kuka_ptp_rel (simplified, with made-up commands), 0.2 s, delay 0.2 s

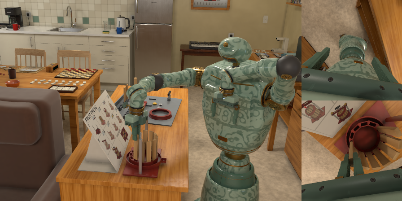R joints 105 14 -87 49 -130 116 76, 658 -150 164, 1 0 -100, -99 -17 -1, 9. L joints 147 24 -105 136 148 -79 121, 288 73 226, 0 0 -100, 0 -100 0, 110. Torso joints 249. Base. Camera 1534 828 832, -66 -67 -35, -72 70 2

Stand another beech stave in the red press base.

R: PTP_REL {A1 -0.65, A2 0.34, A3 0.12, A4 0.58, A5 -0.07, A6 -0.63, A7 0.56}
R: GRIP(0.0)
